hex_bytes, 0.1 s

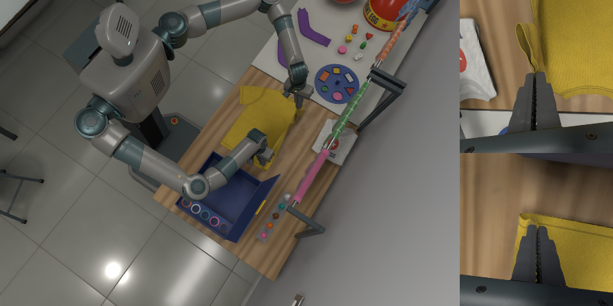R 179 1530 430, 20 97 -13, -81 24 54, 3. L 356 1444 696, 22 97 -14, -81 26 53, 3. Base. Camera 1586, 1 95 30, 100 -1 0

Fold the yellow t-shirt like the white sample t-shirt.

7F682A7FE83681A7FAF6A80088A8048367FF801F5B800800800
